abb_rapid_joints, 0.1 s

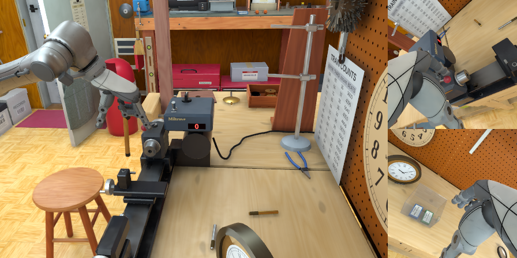R joints 116 37 -66 101 -95 98 -92, 483 68 1163, 0 0 -100, 100 0 0, 104, tips 9 -10 133, 25 112 135, 7 113 135, -11 113 131. L joints -19 79 35 115 66 -84 24, 437 673 975, -13 12 -98, -96 -27 9, 74, tips 9 10 133, 17 -114 134, 7 -47 80, -11 -44 71. Torso joints 631. Camera 739 -8 1328, -16 88 -45, 99 16 -3
T_ROB_R: MoveAbsJ [116.1,37.4,-65.6,100.8,-95.0,98.4,-92.0], vmax, fine, tool0;
T_ROB_R: g_MoveTo 103.7;
T_ROB_R: Set_thumb [8.8,-9.9,133.1];
T_ROB_R: Set_index [24.9,112.2,134.9];
T_ROB_R: Set_middle [6.5,112.7,135.4];
T_ROB_R: Set_ring [-11.4,113.1,131.4];
T_ROB_L: MoveAbsJ [-19.4,78.9,34.9,115.0,66.2,-83.6,24.4], vmax, fine, tool0;
T_ROB_L: g_MoveTo 74.4;
T_ROB_L: Set_thumb [8.7,10.1,133.0];
T_ROB_L: Set_index [17.3,-113.9,133.7];
T_ROB_L: Set_middle [6.8,-47.0,80.3];
T_ROB_L: Set_ring [-11.2,-43.8,71.1];
Set_torso [630.6];

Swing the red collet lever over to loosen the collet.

T_ROB_R: MoveAbsJ [116.2,37.3,-65.5,100.8,-95.0,98.4,-91.9], vmax, fine, tool0;
T_ROB_L: MoveAbsJ [-21.8,76.7,38.6,115.9,66.2,-85.1,22.5], vmax, fine, tool0;
T_ROB_L: g_MoveTo 72.7;
T_ROB_L: Set_thumb [8.8,9.9,133.1];
T_ROB_L: Set_index [16.5,-112.5,134.8];
T_ROB_L: Set_middle [6.8,-46.7,80.4];
T_ROB_L: Set_ring [-11.1,-43.8,71.0];
